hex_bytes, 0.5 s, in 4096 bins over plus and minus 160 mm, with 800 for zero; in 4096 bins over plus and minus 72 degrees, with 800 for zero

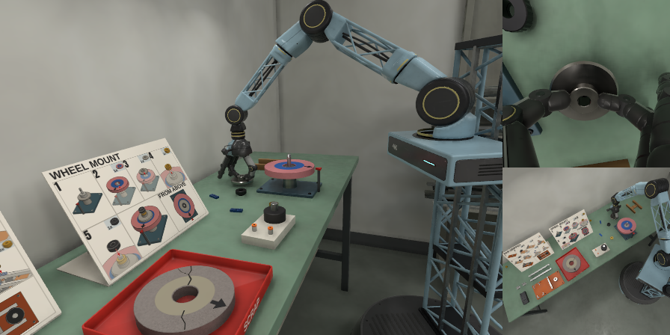R -68 410 1301, 0 100 0, -75 0 66, 34, tips 0 -33 157, 30 107 171, 0 25 160, -30 99 175. Camera 439, -2 27 96, 100 6 0

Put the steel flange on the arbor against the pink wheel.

7F37CA2F1800800800E058008008008008008008008008008007D680D
